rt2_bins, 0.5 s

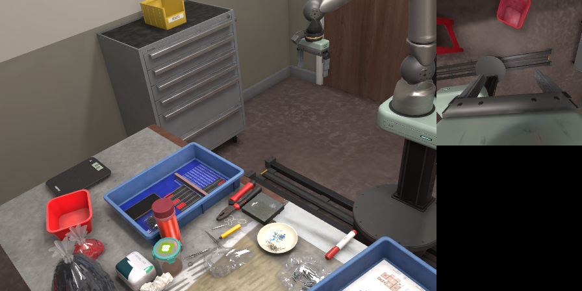R 285 -286 276, 1 -2 -100, -5 -100 2, 110. Base. Camera 1471 641 1001, -49 -66 -57, -74 66 -13

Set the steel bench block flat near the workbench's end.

0 207 155 97 115 109 70 0 128 128 128
